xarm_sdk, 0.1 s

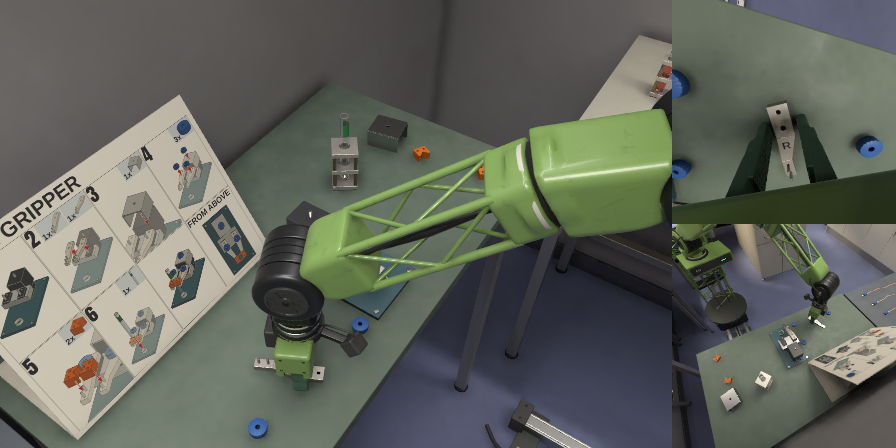R 1052 239 -1, 0 0 -100, -25 97 0, 32. Base. Camera 821 670 844, 26 -63 -73, -93 -36 -1
arm.set_servo_cartesian([1051.8, 238.7, -0.5, -180.0, 0.0, -165.3])
arm.set_gripper_position(260)
base.move(0.0, 0.0, 0.0)

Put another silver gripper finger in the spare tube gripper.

arm.set_gripper_position(0)
base.move(-0.1, 0.0, 0.0)
